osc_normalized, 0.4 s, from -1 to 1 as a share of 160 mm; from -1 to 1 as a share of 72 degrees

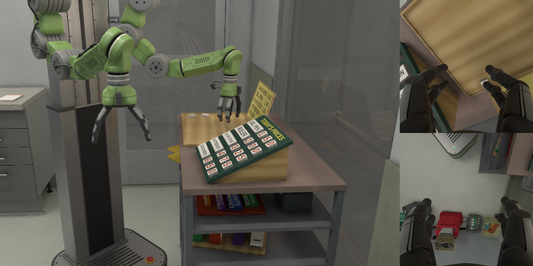R 494 -229 210, 0 0 -100, 61 80 0, 126, tips 18 -74 147, 18 74 147, -18 74 147, -18 -74 147. L 365 414 111, 0 0 -100, -24 97 0, 70, tips 18 43 147, 18 -43 147, -18 -43 147, -18 43 146. Base. Camera 1356 -819 565, -65 69 -32, 73 69 1

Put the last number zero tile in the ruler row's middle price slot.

done
